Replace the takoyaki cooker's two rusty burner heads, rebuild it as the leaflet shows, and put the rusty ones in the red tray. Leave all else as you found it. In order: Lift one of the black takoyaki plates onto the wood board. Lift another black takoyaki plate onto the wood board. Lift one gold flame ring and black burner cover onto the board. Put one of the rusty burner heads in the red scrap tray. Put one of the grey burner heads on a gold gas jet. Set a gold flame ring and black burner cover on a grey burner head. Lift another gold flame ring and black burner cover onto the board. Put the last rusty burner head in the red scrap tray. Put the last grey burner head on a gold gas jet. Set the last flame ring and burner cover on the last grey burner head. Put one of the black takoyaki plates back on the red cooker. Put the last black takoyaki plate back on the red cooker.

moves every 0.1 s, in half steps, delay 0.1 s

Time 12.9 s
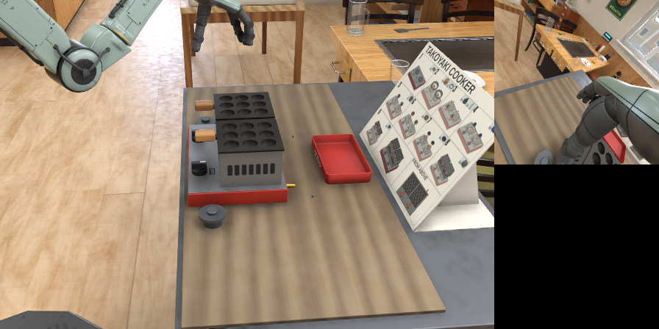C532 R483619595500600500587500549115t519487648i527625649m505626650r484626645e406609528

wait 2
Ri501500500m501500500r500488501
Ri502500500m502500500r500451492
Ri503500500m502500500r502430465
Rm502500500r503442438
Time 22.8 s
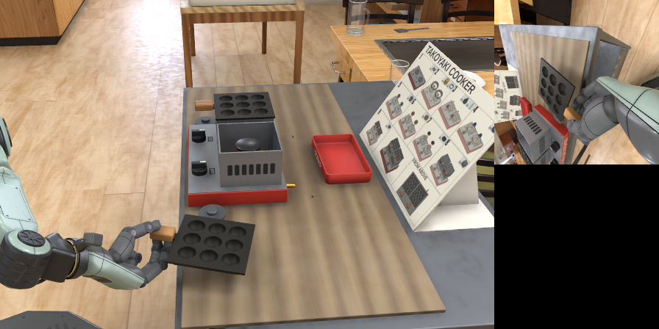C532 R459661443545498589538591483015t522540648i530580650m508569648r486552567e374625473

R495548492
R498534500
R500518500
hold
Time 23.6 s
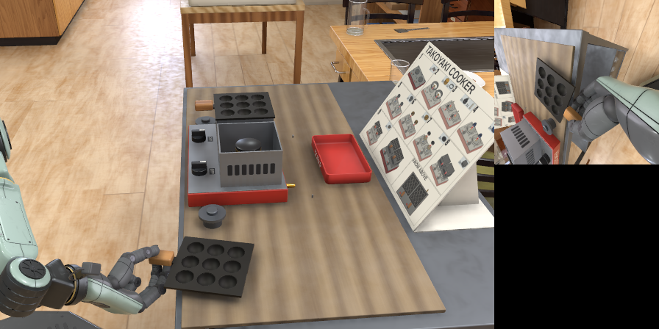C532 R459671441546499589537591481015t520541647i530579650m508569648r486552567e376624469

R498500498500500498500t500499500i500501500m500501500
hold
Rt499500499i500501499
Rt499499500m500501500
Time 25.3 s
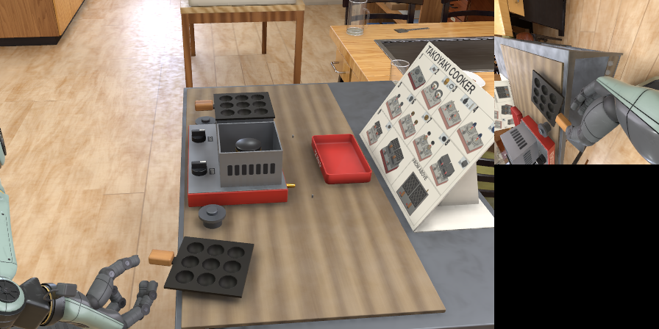C532 R453671430547499588537591481037t519528648i531584650m508584650r486548580e377622462

R500468500
R500438500498500498500
R500414504498498498500
R501400512500496498500
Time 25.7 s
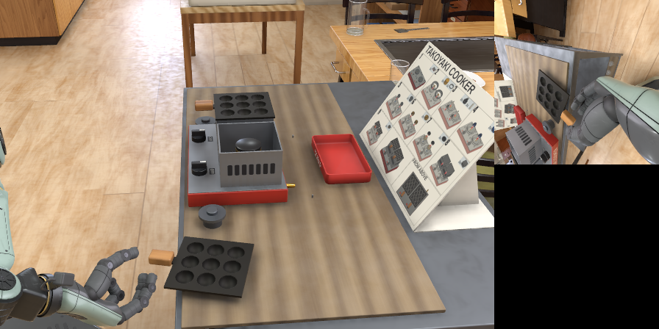C532 R453664429547500588537591480037t519528648i531584650m508584650r486548580e376622464

R503402528500496496500
R505414550500496496500
R505436576502494496500
R507458594502492496500
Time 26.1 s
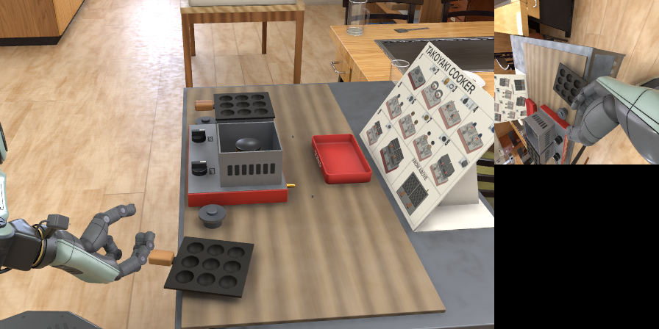C532 R453646434546502589538590479037t519528648i531584650m508584650r486548580e374624470

R508478602502492498500
R508488606502494498500
R508494606502494498500
R508496606502492500500
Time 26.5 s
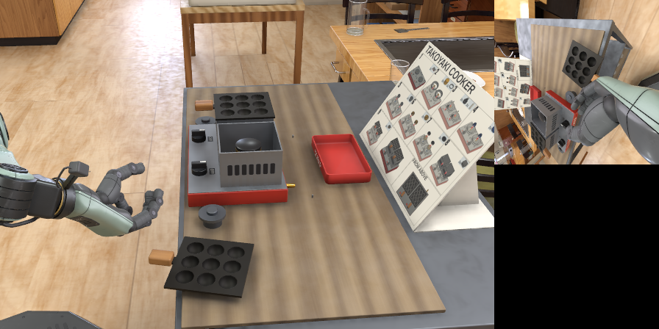C532 R455638455541501591540589480037t519528648i531584650m508584650r486548580e368626483

R508496606502492500500
R510496606502492500500
R514500605502490500500
R518504603502490502500
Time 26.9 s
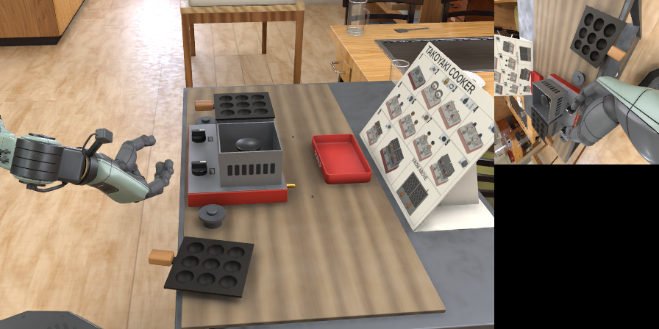C532 R457636481536501593541589483037t519528648i531584650m508584650r486548580e360626493

R522510602502490502500
R526514602502490502500
R530516600502490502500
R531520597502490502500
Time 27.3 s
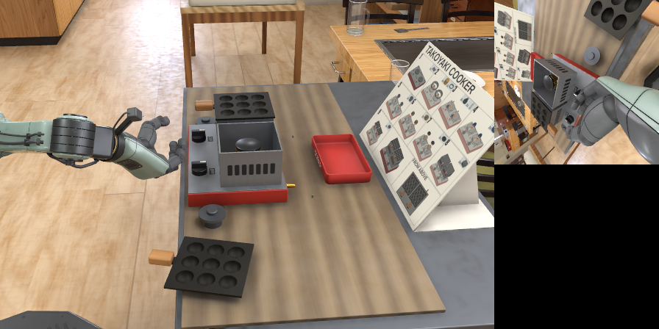C532 R461638504528500596542590488037t519528648i531584650m508584650r486548580e354626495

R535522595502490504500
R535522593502490504500
R525516576500494502500
R515506557
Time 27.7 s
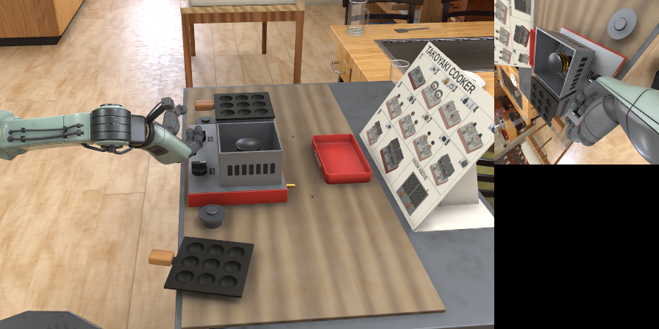C532 R468642526519498598540591493037t519528648i531584650m508584650r486548580e357626491

R505502532500500500500
R501502510
hold
hold
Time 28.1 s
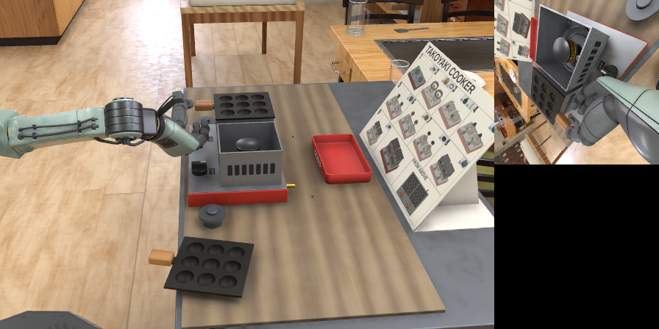C532 R470643534518498598541591494037t519528648i531584650m508584650r486548580e358626490

hold
hold
R504500518
R507500533
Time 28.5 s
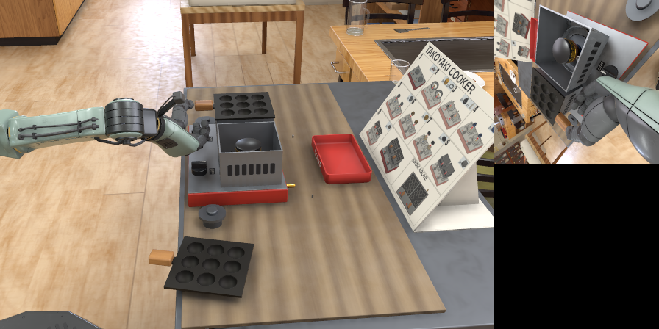C532 R470643534518499598540591494037t519528648i531584650m508584650r486548580e358626490

R508500537
R507500535
R507498531
R505498528
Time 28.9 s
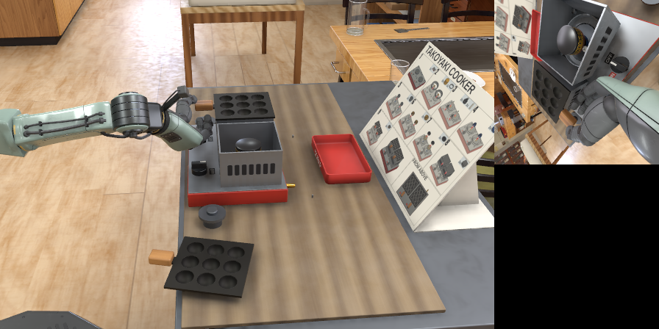C532 R472643542518498598540591494037t519528648i531584650m508584650r486548580e359626489

R504500516
R500500504
hold
hold
R502498500t500501500i500498500m501499500
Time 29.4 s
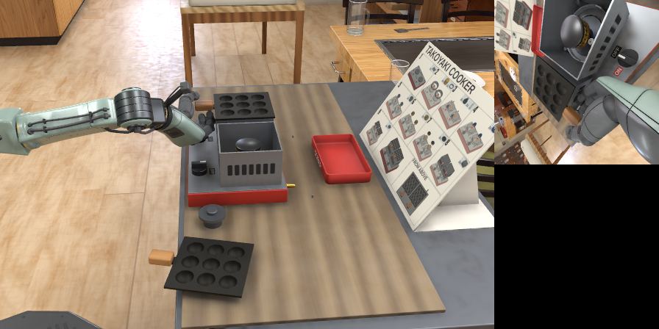C532 R472643545518499598540591494037t519528648i531584650m508584650r486548580e360626489

R506496499t500504500i500494500m501495500
Rt500508500i500491500m500492500
Rt500510500i500490500m500490500
Rt500510500i500500499m500490500
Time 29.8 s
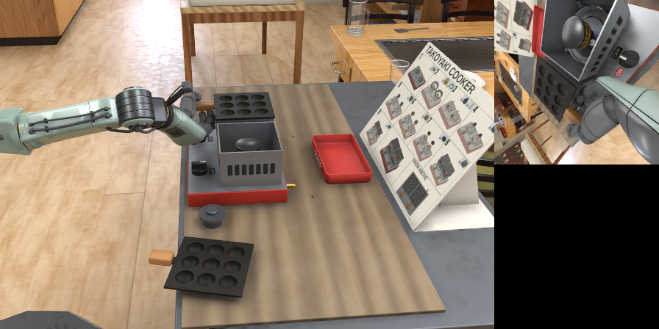C532 R473643545518499598540591494026t519534648i531579651m508578650r486548580e361626489

Rt500505500m500495500
Rt500503499i499492498m500499499
Rt501513496i499484497m499495497r500500497
Rt502522492i498479495m499490495r500500496
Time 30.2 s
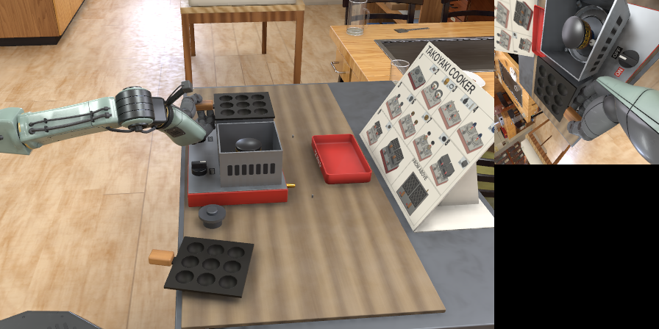C532 R473643545518499598540591494019t520538649i531579650m508571649r486548580e361626489

Rt503528489i497479494m499488495
R500498500m500491496r500500497
Rt502529489i497478493m500490496r500500497
R500498500r500500497
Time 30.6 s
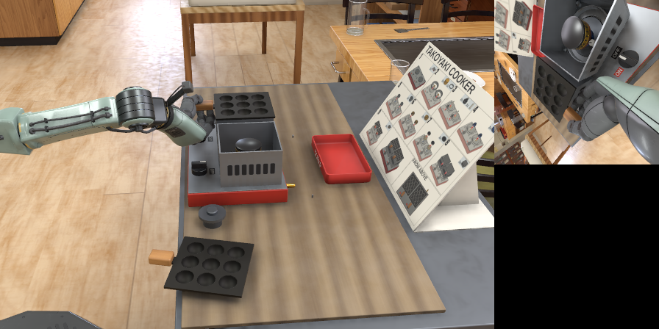C532 R473643545519499598540592494015t520539648i531577651m508568648r487548576e361626489

R500492500r500501497
R500484500r500501497
R500472500
R500464500500500498500r500501497
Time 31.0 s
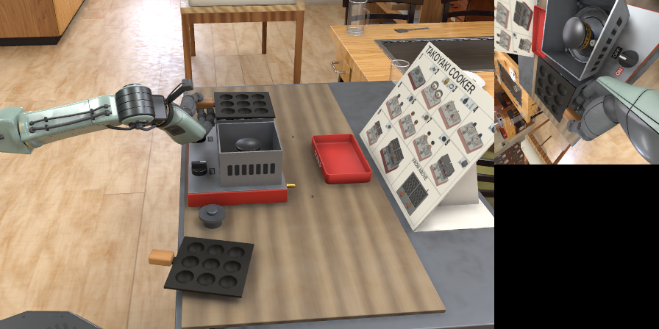C532 R473641545519499598539592493015t522539648i531578651m509567648r486549571e361626489

R500456502
R500456502t498529488m499492496r500501498
R500472500
Rm499493496r500501499
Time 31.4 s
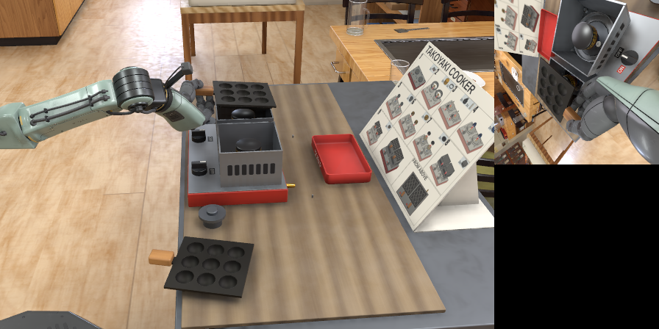C532 R473633545519500598539592493015t523539648i531578651m509567648r486551568e363626489

hold
R500498500502500496500
hold
R496498504
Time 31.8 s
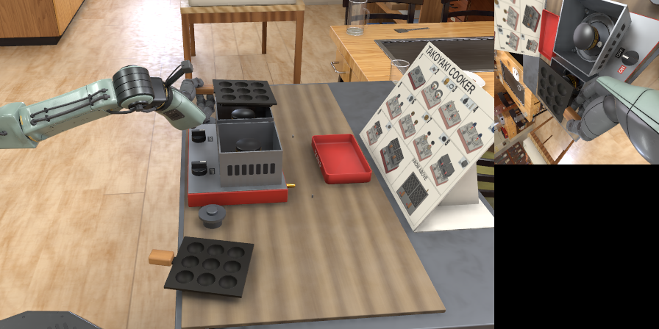C532 R473632545519499598539592493015t523539648i531578651m508568648r486551568e363626489

R486494525502500496500t497528489m499492496
R477492550
R465494572
R456500587500502496500
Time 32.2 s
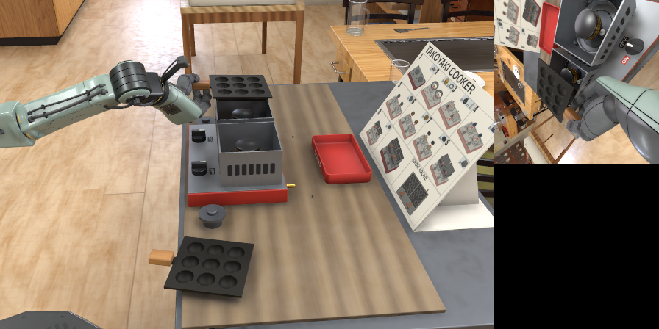C532 R470632553519499598540592494015t522539648i531578651m508568648r486551568e361626489

R455506593
R454512591
R456520589
R458528586502502498500t496528489i497477492m500492497
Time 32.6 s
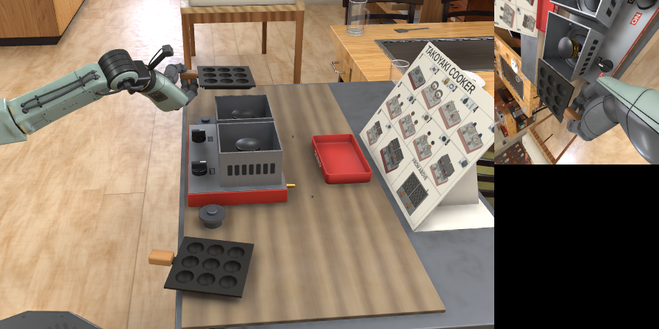C532 R461633571520499598540591493015t522539648i531578651m508568648r486551568e356626486

R460538584
R459546580
R461552576
R463558574
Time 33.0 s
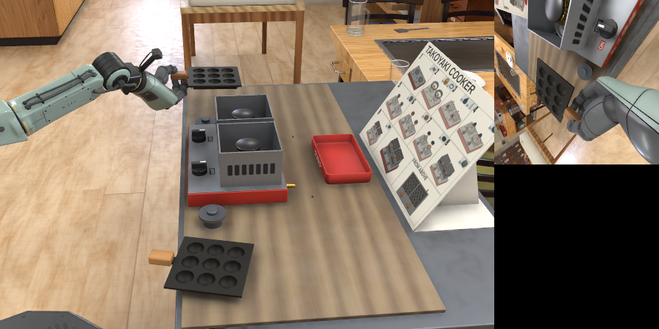C532 R451643592521498598540591493015t521539648i531578651m508568648r486551568e358626484

R466560569
R470560563498502496500
R476558546
R485556530500500498500
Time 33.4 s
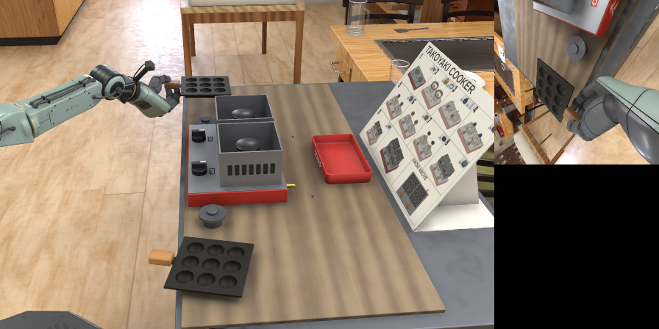C532 R445656606522499598540591492015t522539648i531578651m508568648r486551568e362626487

R491550515
R497544506t495528488
R500538500
R500530498
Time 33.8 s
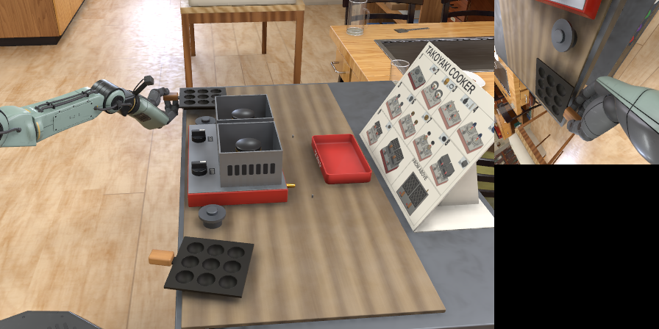C532 R442667611522499598540591492015t521539648i531578651m508568648r486551568e364626489

R500516500
hold
hold
hold
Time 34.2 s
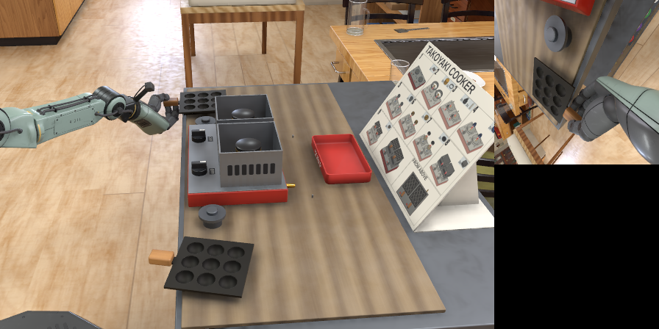C532 R442672611522499598540591492014t520540648i532577651m508568649r486551568e365626490

R500500498500500500500t498514496i498489497m499495498
R500500496t501500500i500500501m500499500
Rt500499500i500501500m500501500
hold
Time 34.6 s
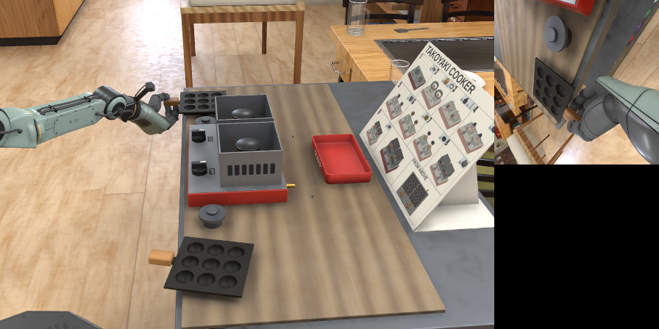C532 R442672611522499598539592493017t521538648i531579652m508569649r486551568e365626490

Rt499500499i500501499m500501499
Rm500501500
Rt499496499i500504499m500506500r500500501
R500500496t498492500i499506499m500511501r500498505
R497500486t498489501m500512501r500499506
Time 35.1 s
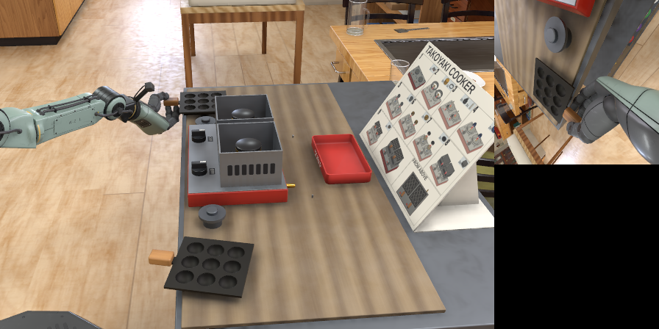C532 R442672610522499598540591492022t521536648i532581651m508572649r486551568e365626490

R494500476t499494501i500502500r500499506
R491500465t500499501r500499506
R492500457i500499500r500499505
R492500459t500501500m500501500r500499504
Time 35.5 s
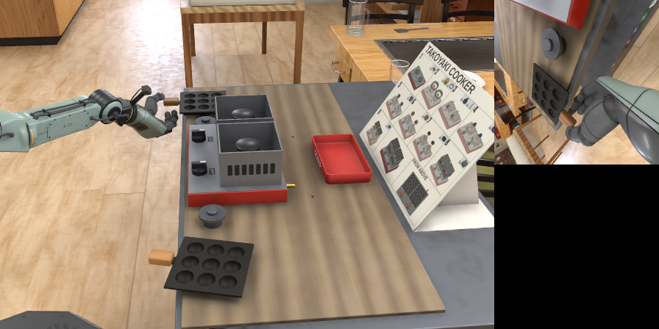C532 R441672604522499598540591492038t519527649i531585650m508584650r487549577e362626486

R493500469
R496500484
hold
R500500500
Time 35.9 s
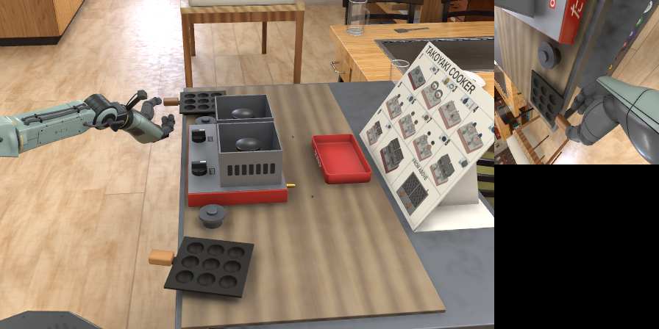C532 R439672598522499598540591492038t519528649i531585650m508584650r487548579e358626482

hold
R500498498498498498500t500498500i500501500m500502500
R503488490495492492500t500495500i500505500m500505500
R506476479491486487500t500492500i500508500m500508500
R507468471486480483500t500490500i500510500m500510500
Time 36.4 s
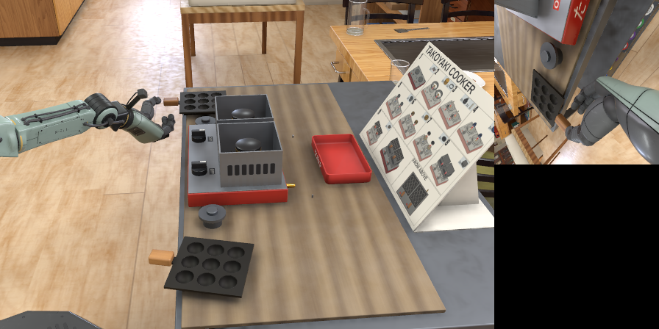C532 R440671598519500598542590492042t519526649i531586650m508587650r487548579e357626481

R509462467486476479500t500490500i500510500m500510500
R511460465486474477500
R511460467486476477500
R511460467486476477500
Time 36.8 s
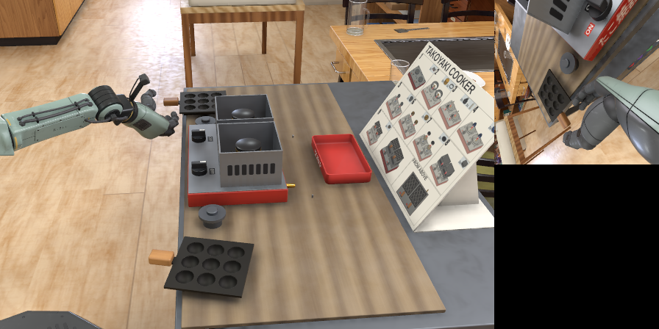C532 R441663590502509600557582491065t519515649i531598650m508598650r487548579e354625480

R509460467484474477500
R509460469484474477500
R511458469486476477500
R513460471486474477500
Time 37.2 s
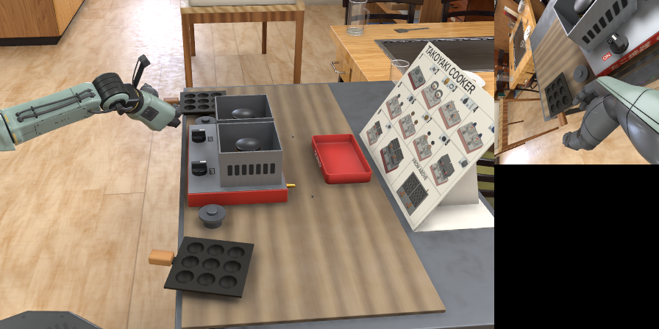C532 R442655583486523596572569494067t519514649i531599650m508599650r487548579e353625482

R513464471484474477500
R517466472484474477500
R520466474484474479500
R522468476486474479500
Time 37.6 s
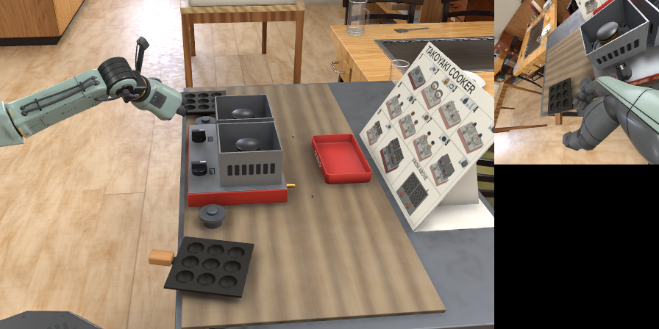C532 R445647575473538589583555502067t519513649i531599650m508599650r487548579e356626485

R526470477486476477500
R528474477484476477500
R530476479484474477500
R534476481484474477500
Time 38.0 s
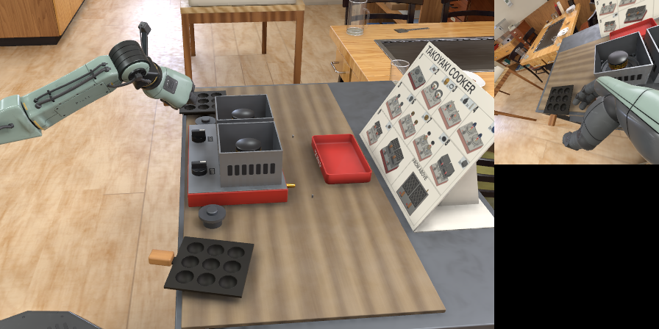C532 R450641569465553577590541513067t519513649i531599650m508599650r487548579e364626489

R536478480484474479500
R538482482484474479500
R541484484484476477500
R543486486484476477500
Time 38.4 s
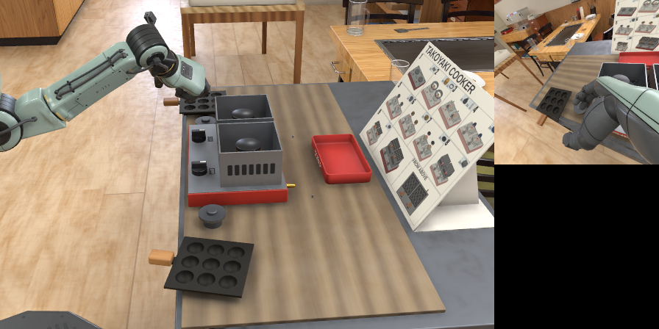C532 R456638565461566564592529525067t519513649i531599650m508599650r487548579e376626493

R545488486484474477500
R545488488484474477500
R545488488484476477500
R545488486484476477500
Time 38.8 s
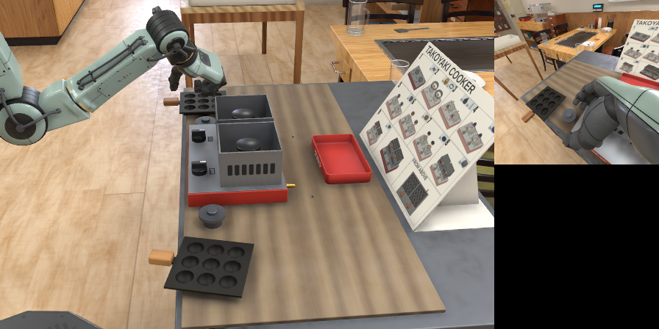C532 R467635561464581546589516543067t519513649i531599650m508599650r487548579e388623496

R545490486484476477500
R545490488486476477500
R545490486484476477500
R545490486484476477500
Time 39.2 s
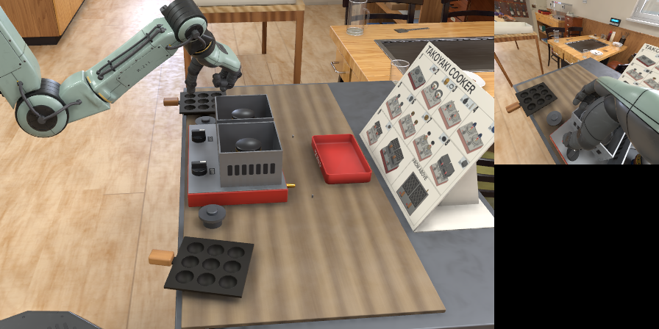C532 R478633557472591529581507558067t519513649i531599650m508599650r487548579e398620499

R545490488484474477500
R543490488484474477500
R543492486486476477500
R543500486486476477500
